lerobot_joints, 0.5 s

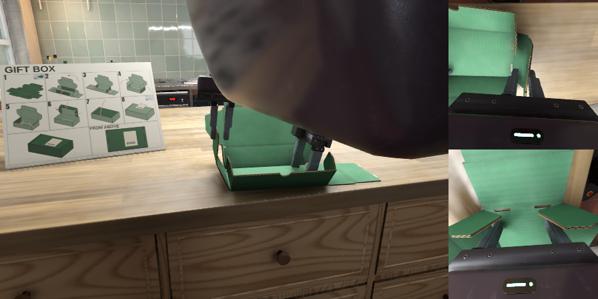R joints 90 52 -114 106 -56 -1 64, 449 -191 16, 5 20 -98, -98 22 0, 79. L joints 104 3 -113 82 -75 14 156, 488 0 112, 3 10 -99, 21 97 11, 18. Torso joints 814. Base. Camera -106 181 268, 91 -29 -30, -31 -95 -2
{"right_j1.pos": 90.3, "right_j2.pos": 52.2, "right_j3.pos": -114.1, "right_j4.pos": 105.8, "right_j5.pos": -56.1, "right_j6.pos": -1.2, "right_j7.pos": 64.4, "right_grip.pos": 72, "left_j1.pos": 104.3, "left_j2.pos": 2.7, "left_j3.pos": -113.3, "left_j4.pos": 82.0, "left_j5.pos": -75.2, "left_j6.pos": 14.5, "left_j7.pos": 155.5, "left_grip.pos": 16, "t1.pos": 814.1, "forward.pos": 0.0, "left.pos": 0.0, "turn_left.pos": 0.0}

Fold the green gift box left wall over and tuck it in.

{"right_j1.pos": 91.0, "right_j2.pos": 53.2, "right_j3.pos": -113.4, "right_j4.pos": 107.4, "right_j5.pos": -57.1, "right_j6.pos": -1.1, "right_j7.pos": 65.0, "right_grip.pos": 92, "left_j1.pos": 106.2, "left_j2.pos": 16.2, "left_j3.pos": -113.4, "left_j4.pos": 93.7, "left_j5.pos": -70.0, "left_j6.pos": 5.1, "left_j7.pos": 154.4, "left_grip.pos": 16, "t1.pos": 813.3, "forward.pos": 0.0, "left.pos": -0.1, "turn_left.pos": 0.0}
